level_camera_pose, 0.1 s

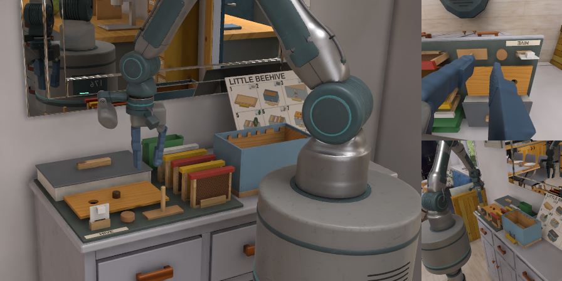R -153 578 1460, 0 100 3, -98 1 -21, 30. Base. Camera 748, 1 33 94, 100 -3 0
R462645615500600503402501479030 B500500500

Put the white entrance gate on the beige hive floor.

R450648607499600503407500464030
